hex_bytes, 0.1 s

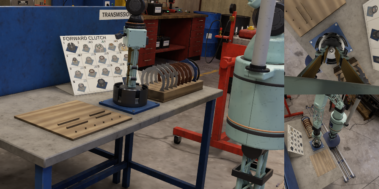R -15 431 1767, 0 100 0, -22 0 98, 31. Camera 535, 2 27 96, 100 -8 0

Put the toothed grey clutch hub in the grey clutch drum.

8007FF800800800800BD7
